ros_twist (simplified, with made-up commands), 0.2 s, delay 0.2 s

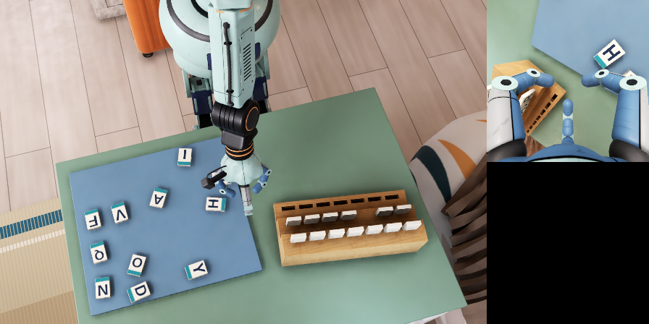R 512 -83 89, 38 -3 -92, -92 9 -38, 46, tips 0 -31 132, 27 15 133, -27 16 133. Base. Camera 939 -200 1291, -39 10 -91, 26 97 0

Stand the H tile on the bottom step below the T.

twist: {linear: {x: -0.047, y: -0.094, z: -0.033}, angular: {x: 0.87, y: 0.48, z: -0.85}}
gripper: {position: 0.046}
thumb: {thumb_x: 0.000, thumb_y: 0.000, thumb_z: 0.000}
index: {index_x: 0.000, index_y: 0.000, index_z: 0.000}
middle: {middle_x: 0.000, middle_y: 0.000, middle_z: 0.000}
cmd_vel: {linear: {x: 0.000, y: 0.000}, angular: {z: 0.00}}
